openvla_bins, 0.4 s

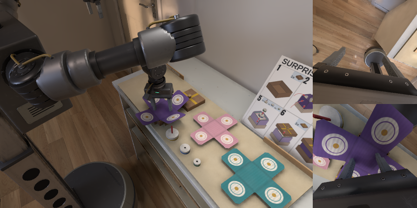R 27 16 918, 18 74 65, -96 -3 29, 61. L -350 -522 1207, 10 73 67, 66 46 -59, 110. Camera 693, -10 -73 -67

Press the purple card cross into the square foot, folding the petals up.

126 132 132 125 139 115 138 128 128 128 128 128 128 255
